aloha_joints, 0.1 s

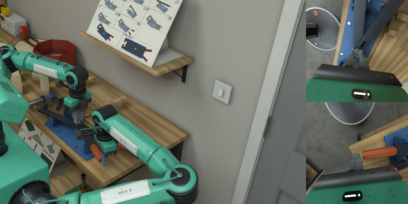R joints 107 36 -84 126 -70 95 -74, 403 -102 888, -1 0 -100, 26 97 0, 0. L joints 115 43 -93 118 112 -94 -7, 468 159 912, 0 0 -100, 99 15 1, 18. Torso joints 403. Base. Camera -259 -942 1830, 62 58 -53, 72 -69 8
[1.999, 0.752, -1.620, 2.053, 1.951, -1.644, -0.117, 0.16, 1.860, 0.635, -1.464, 2.201, -1.215, 1.653, -1.287, 0.00, 0.403, 0.000, 0.000, 0.000]

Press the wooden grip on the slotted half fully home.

[1.999, 0.752, -1.619, 2.054, 1.953, -1.643, -0.121, 0.09, 1.863, 0.628, -1.462, 2.200, -1.211, 1.652, -1.280, 0.00, 0.403, 0.000, 0.000, 0.000]
